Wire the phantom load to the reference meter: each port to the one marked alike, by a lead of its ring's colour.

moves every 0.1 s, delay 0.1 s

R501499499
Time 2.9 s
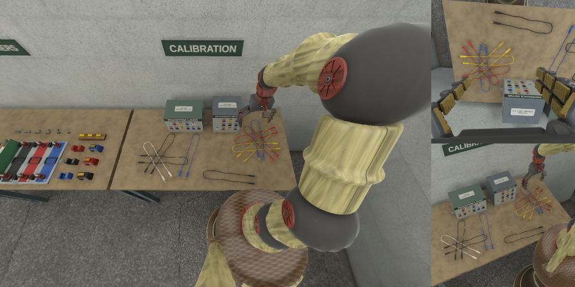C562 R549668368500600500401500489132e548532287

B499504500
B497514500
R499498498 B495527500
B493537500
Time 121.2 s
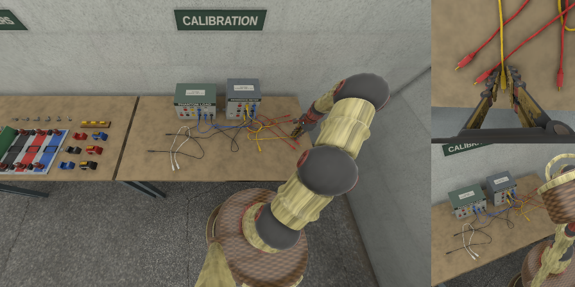C562 R630726384500600500491500600013e594577326

R499500498500500500494
R499500498500500500494
R499500498500500500494
hold
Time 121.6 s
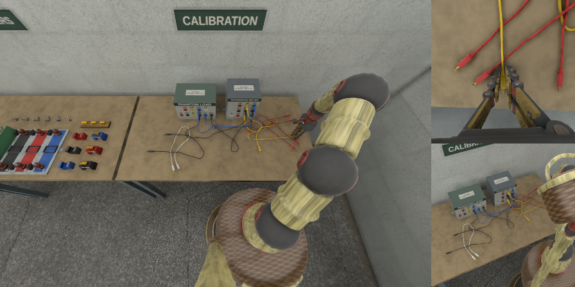C562 R630726384500600500491500600010e594577326

hold
R498490498
R495479498500499500500
R482465497500496500500
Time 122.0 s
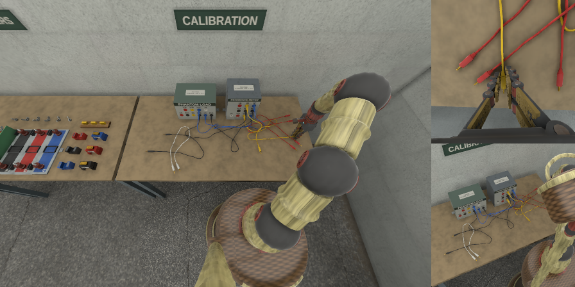C562 R629724383500600500491500600010e593577325

R466458494500492500500
R454460494500490500500
R447466494499488500500
R444473495499487501500
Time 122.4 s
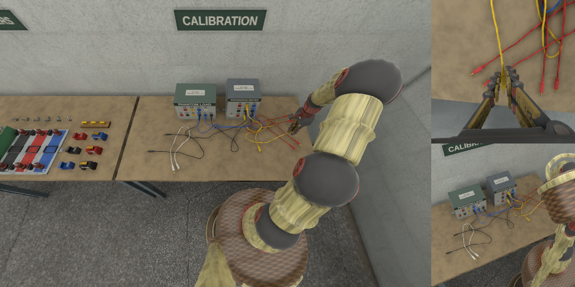C562 R615709382501600501480500598010e584564319

R443476497499487501500
R442478498499486501500
R440480499500485501500
R439482500500484501500
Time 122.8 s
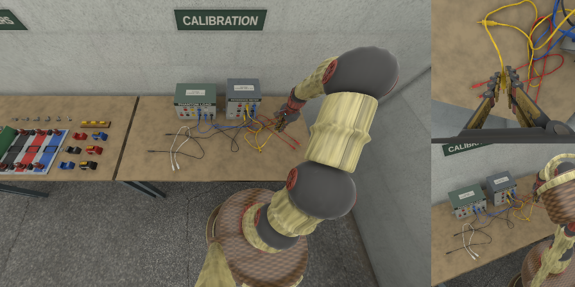C562 R591699381501600500460501592010e570554314

R439484500500484501500
R439486502500483501500
R439488503500483501500
R439489504499483501500
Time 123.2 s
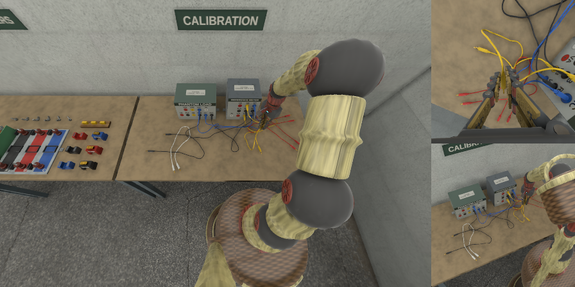C562 R563693381501600500437501578010e554548309

R439490505500483501500
R439491507500483501500
R439492508500483501500
R439494509500483502500
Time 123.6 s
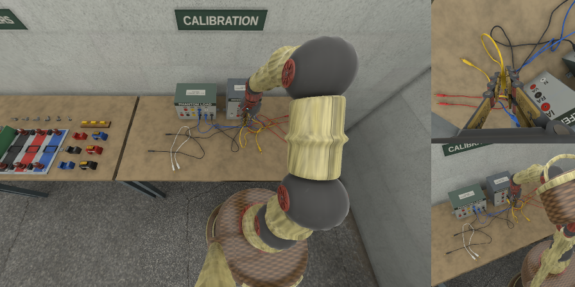C562 R540690384501600500422501562010e546547309

R439496509500483502500
R440497511500483501500
R440498512500484501500
R440500513500484501500
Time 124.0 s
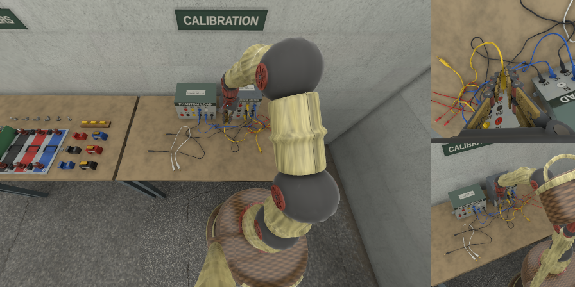C562 R515688388501600500409501541010e535549311

R441502513500484501500
R441504515500485501500
R442505516501486502500
R443509517501487502500
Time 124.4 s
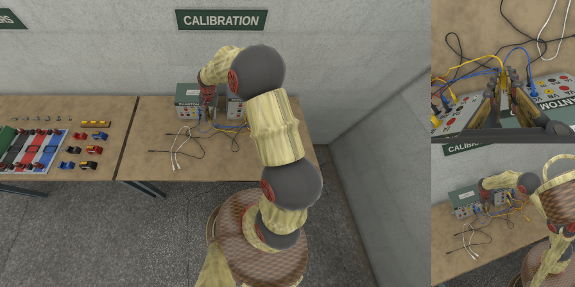C562 R489690394501600499402501520010e523555317

R445513518501488501500
R454524517500490501500
R465535515500491501500
R482541510
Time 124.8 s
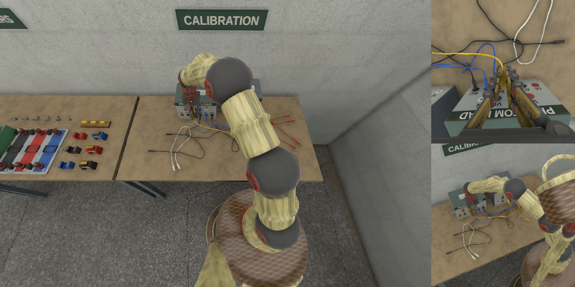C562 R468698401501600499400501503010e510566325

R495540505501498501500
R502530501
R503518500
R501506500
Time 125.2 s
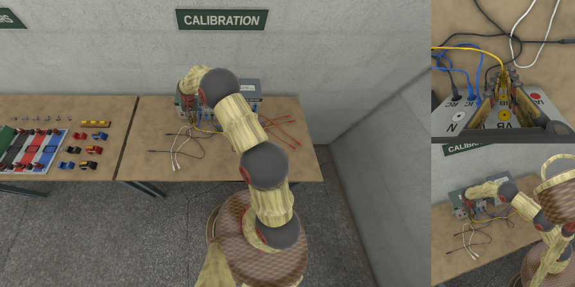C562 R465714403500600499400500499010e505579331

R501501500
hold
R501499499
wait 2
R502498499
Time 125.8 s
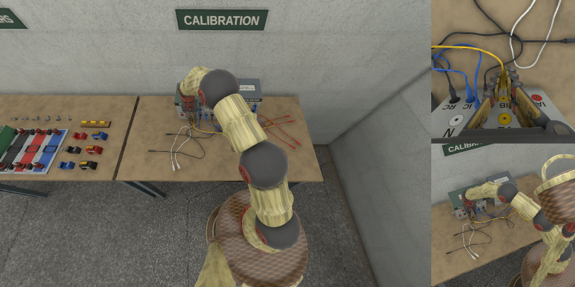C562 R465715403500600500400500500010e505580331

R503498499
hold
hold
hold
R501498503500499500500
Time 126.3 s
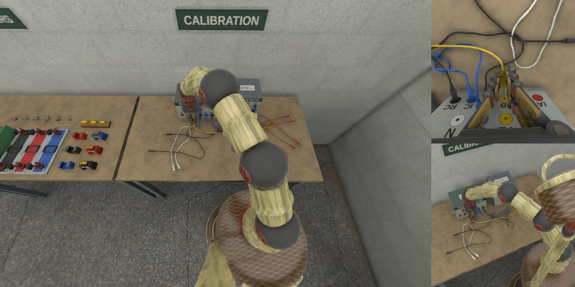C562 R465715403500600500400500500010e505579332

R501497507501498501500
R502497509
R502498508
R501498506
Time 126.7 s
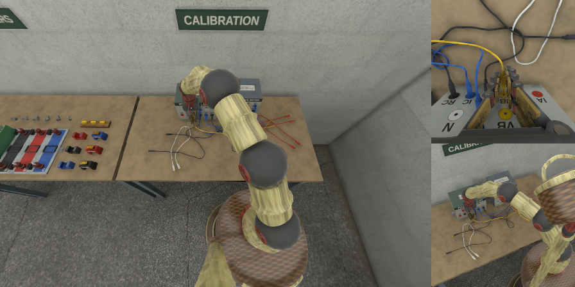C562 R466715406500600500400500498010e506580333

R500497506501500500500
hold
hold
hold
R501497504
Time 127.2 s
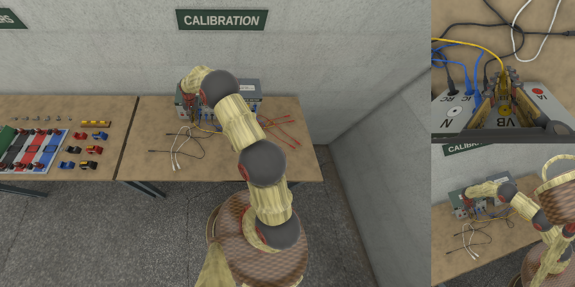C562 R465715408500600500400500498010e505582334

R501497507
R501496510502500501500
R501495510503500501500
R500494512
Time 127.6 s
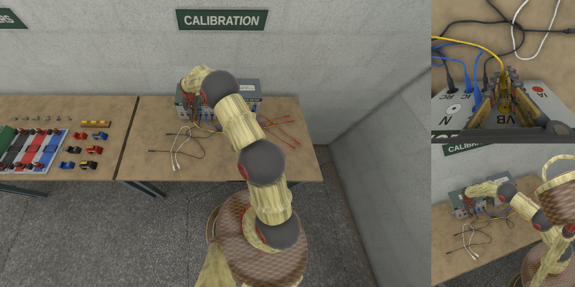C562 R466715410499600500400499497010e506583335

R500494514
hold
hold
hold
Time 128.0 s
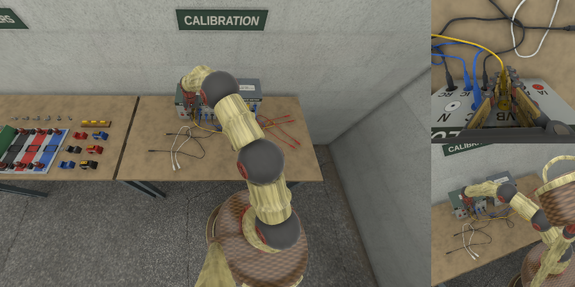C562 R466715412499600500400499497010e506584337

R501496503502500500500
R501498499501500500510
R501498498500500500508
hold
hold
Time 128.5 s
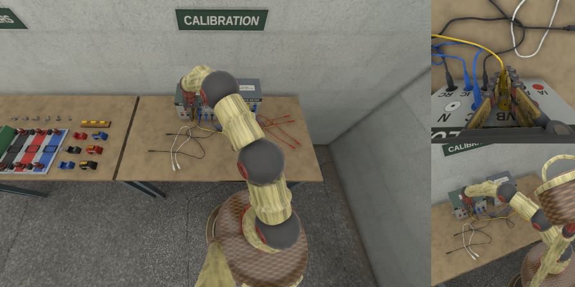C562 R465715411499600500400499497010e506584336

hold
hold
R501496498
R501489497
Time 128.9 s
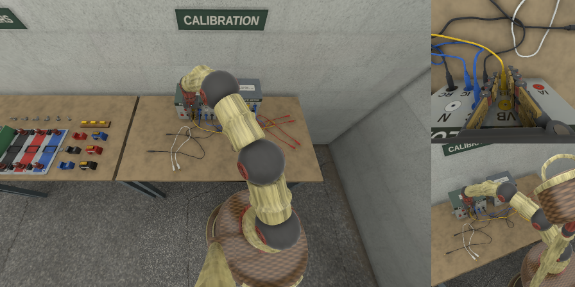C562 R465715410500600500400500497018e506583335

R501479496
R499463493500499500500
R496454489500495500516
R485464483500483500500
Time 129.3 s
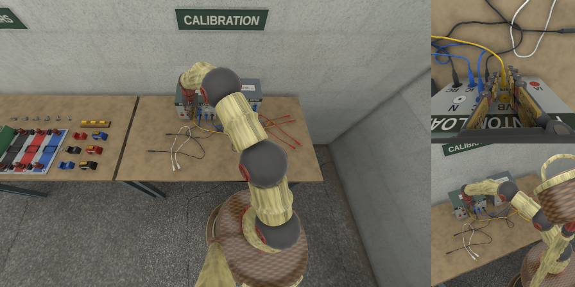C562 R465707409500600500400500497019e507578332

R474482478500471499500
R468497479500465499500
R468502482500463500500
R471505483499463500500
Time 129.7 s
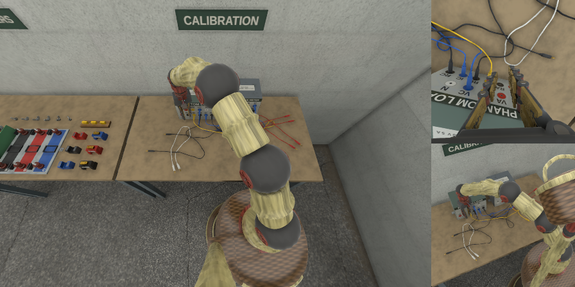C562 R455697402500600501408500461028e503572326

R473504484499462500500
R473505485500462500500
R472507485500463501500
R471510485500463501500
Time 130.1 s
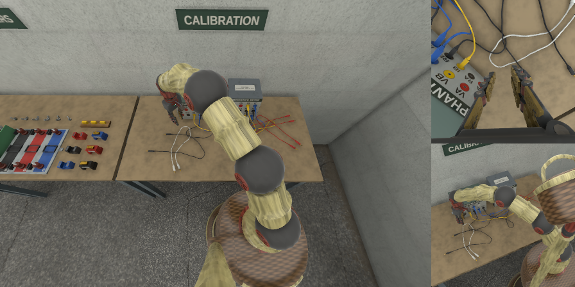C562 R443700395501600500443500418035e496574323

R471512486500464501500
R473514486500468500500
R477515488500474500500
R484512492501484501500
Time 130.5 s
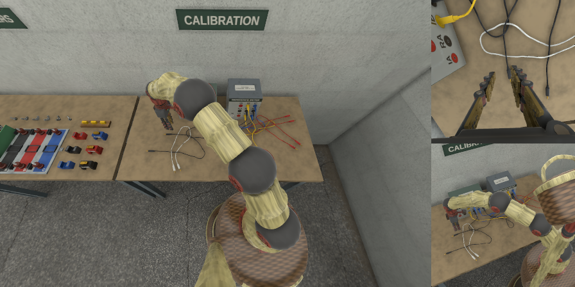C562 R431706389501600500491500400035e489580322

R493509495501494501500
R499504497500499501500
hold
hold
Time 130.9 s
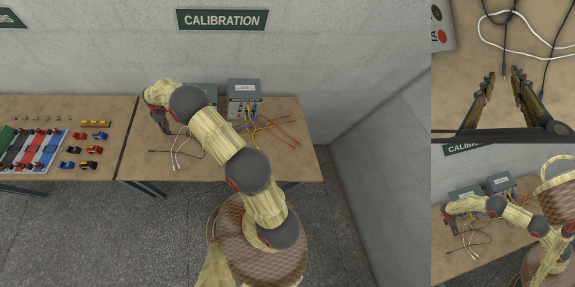C562 R426711387500600500506500400035e486583322

hold
R504511498500502500487
R507524497500504500500
R507530497
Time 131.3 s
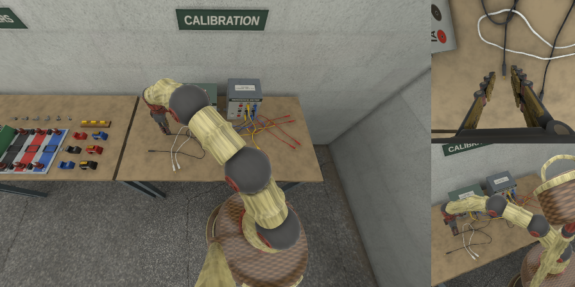C562 R426713387500600500505500400035e486584323

R503525499
R502518499
R501511499
R501504499
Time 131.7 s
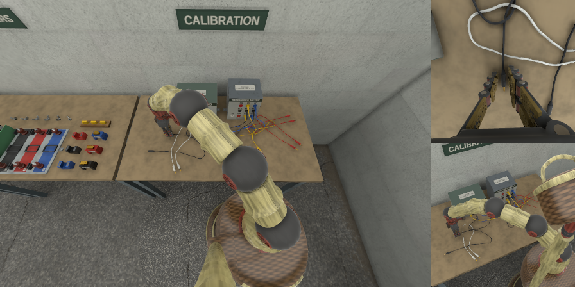C562 R428725387500600500502500400022e484591325

hold
hold
R501501499500501500490
R501501498500501500490
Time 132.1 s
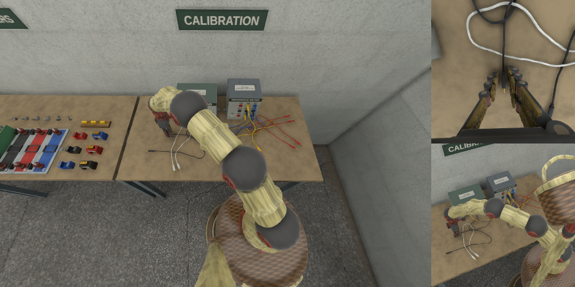C562 R428725387500600500502500400022e483592325

R501501498501500500490
hold
R502501499500500500481
R502500500
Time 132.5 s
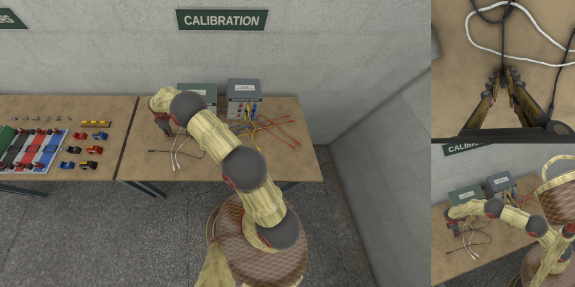C562 R427726387500600500502500400012e483592325

hold
hold
hold
hold
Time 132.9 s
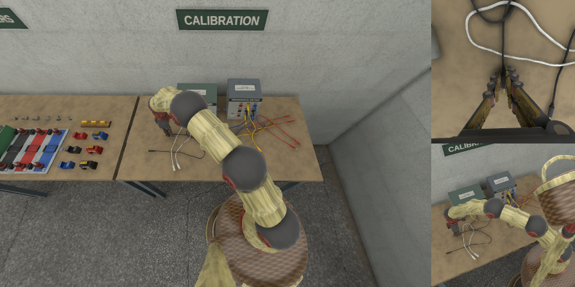C562 R428726387500600500502500400010e484592325

R502490499501501500500
R504479500500505500500
R510465504500518500500
R518459507500531500500
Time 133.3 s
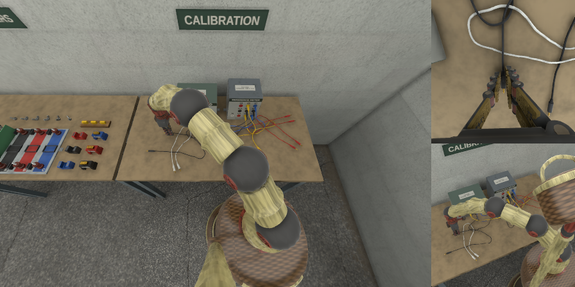C562 R429721387500600500495500400010e485589324

R523460510500539500500
R526466512499542500500
R527473513499543500500
R528476514500543500500
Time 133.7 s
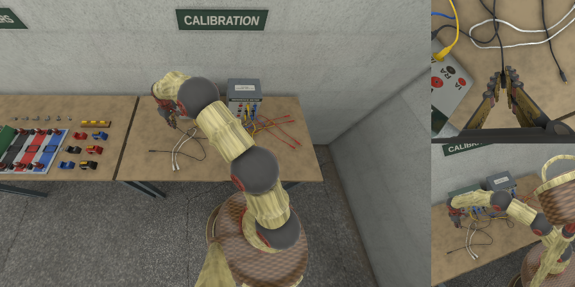C562 R438705392499600500441500419010e492578323

R530478514500543499500
R532481515500542500500
R531496516500541500500
R527512515500537500500
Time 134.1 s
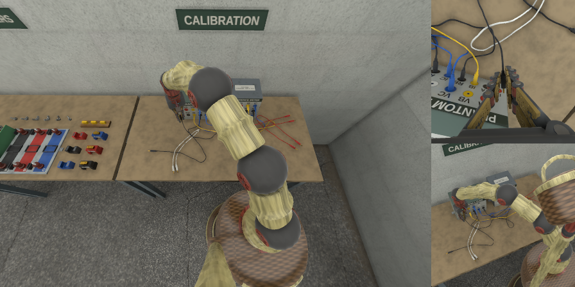C562 R450698399499600500405499469010e500572324

R517530510500523499500
R506537506500509500500
R501532501
R500519500
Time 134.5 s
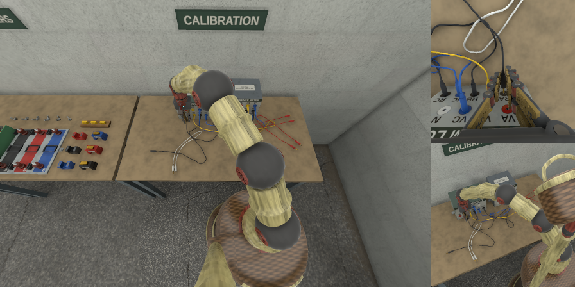C562 R456711403500600499400500498010e501579330

R501506499
R502500498501500500500
hold
hold
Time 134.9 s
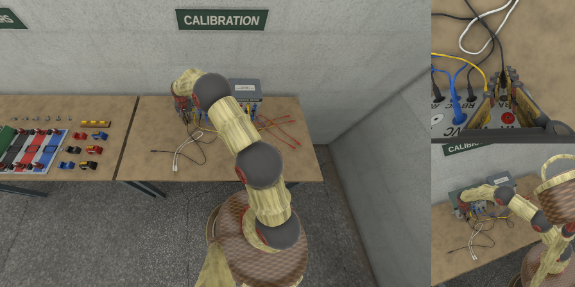C562 R456714403500600500400500498010e500582331

R501499504
R501499509500499500500
R501498510
R501498508
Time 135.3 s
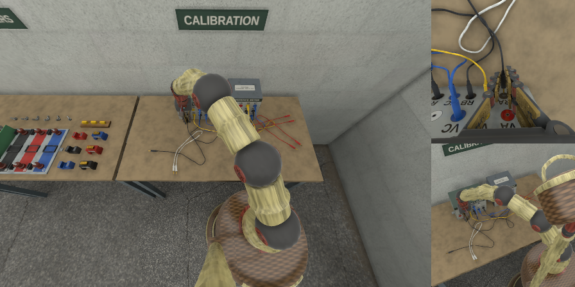C562 R456715406500600500400500497010e500583332

R501497506
R501497505501500501500
R501497505
hold
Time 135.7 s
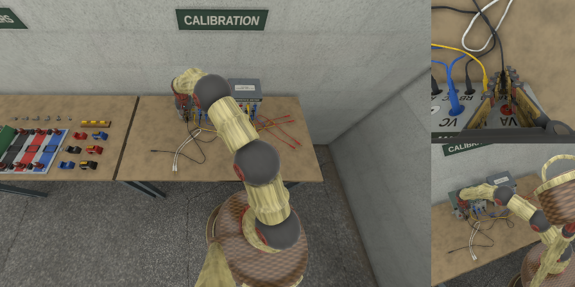C562 R456715408500600500400500497010e501585334

hold
R501497504
R501497506502500500500
R500496508
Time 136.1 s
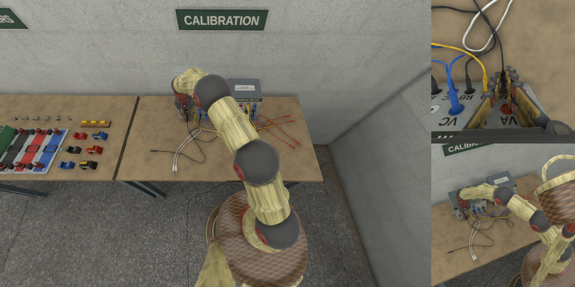C562 R456715409500600500400500497010e501586335

R500495509503500501500
R500495511
R500494513
hold
